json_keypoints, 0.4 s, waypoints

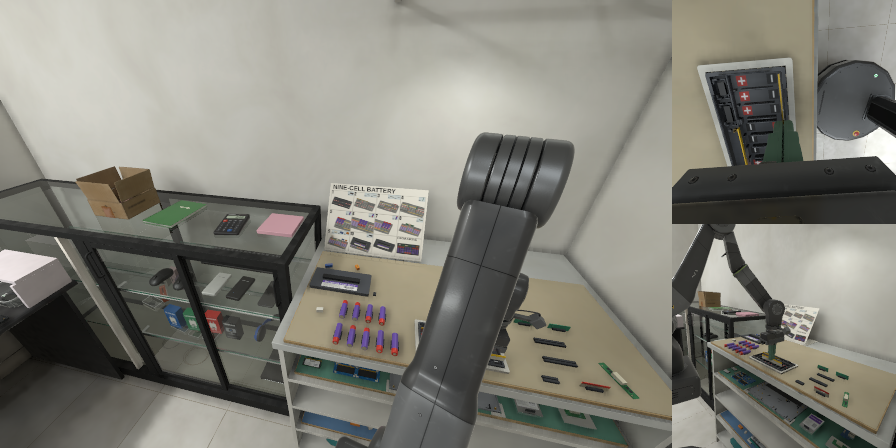R 466 -148 913, 0 0 -100, -98 -18 0, 0. Base. Camera -85 34 1552, 80 33 -50, 38 -93 0
{"arm": {"points": [465.9, -148.2, 1033.0, 475.9, -146.1, 913.1, 455.9, -149.7, 913.0]}, "base": [0.0, 0.0, 0.000]}

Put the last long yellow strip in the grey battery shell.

{"arm": {"points": [465.8, -148.9, 1020.8, 475.7, -146.8, 900.8, 455.6, -150.2, 900.8]}, "base": [-0.1, 0.1, 0.000]}
